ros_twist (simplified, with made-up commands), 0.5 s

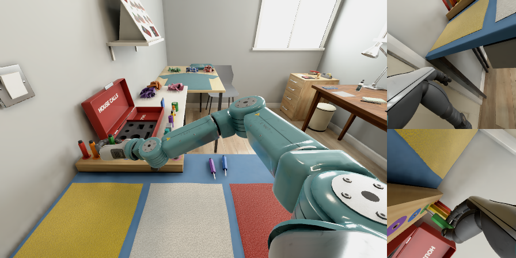R 679 -234 965, 93 -34 -16, 34 94 -2, 14, tips 17 31 125, 22 59 125, 4 59 125. L 332 106 794, -3 0 -100, -100 0 3, 96, tips 15 12 123, 21 -106 124, 4 -106 125. Base. Head -50 32. Camera 155 -69 1312, 55 -65 -53, -77 -64 0

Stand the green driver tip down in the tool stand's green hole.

right_twist: {linear: {x: 0.000, y: 0.000, z: -0.013}, angular: {x: 0.00, y: 0.00, z: 0.00}}
right_gripper: {position: 0.000}
right_thumb: {thumb_x: 0.000, thumb_y: 0.000, thumb_z: 0.000}
right_index: {index_x: 0.000, index_y: 0.000, index_z: 0.000}
right_middle: {middle_x: 0.000, middle_y: 0.000, middle_z: 0.000}
left_twist: {linear: {x: 0.000, y: 0.000, z: 0.000}, angular: {x: 0.00, y: 0.00, z: 0.00}}
left_gripper: {position: 0.096}
left_thumb: {thumb_x: 0.000, thumb_y: 0.000, thumb_z: 0.000}
left_index: {index_x: 0.000, index_y: 0.000, index_z: 0.000}
left_middle: {middle_x: 0.000, middle_y: 0.000, middle_z: 0.000}
cmd_vel: {linear: {x: 0.000, y: 0.000}, angular: {z: 0.000}}
head: {pan: 0.00, tilt: 0.00}
